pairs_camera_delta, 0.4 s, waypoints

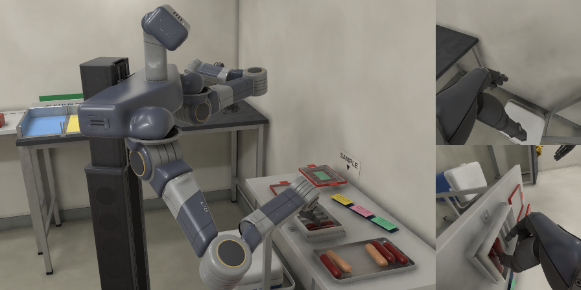R 285 222 1228, 59 64 49, -34 -36 87, 15, tips 14 27 124, 15 68 126, 6 44 67, -10 42 59, -22 40 54. L 57 -152 1777, 41 91 -4, -50 19 -84, 96, tips 15 12 123, 21 -106 124, 4 -106 125, -13 -107 122, -28 -104 102. Base. Camera 694, -1 -93 -36

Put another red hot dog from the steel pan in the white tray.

R: position x=+17 y=-18 z=-18 rotation rx=-0.3 ry=+10.1 rz=+3.3 grip=+1 thumb thumb_x=+0 thumb_y=+0 thumb_z=+0 index index_x=+0 index_y=+0 index_z=+0 middle middle_x=+0 middle_y=-1 middle_z=+6 ring ring_x=+0 ring_y=+0 ring_z=+2 little little_x=+1 little_y=+0 little_z=+3 | L: position x=+0 y=+0 z=+0 rotation rx=+0.1 ry=+0.0 rz=+0.1 | base forward=+0 left=+0 turn_left=+0.0
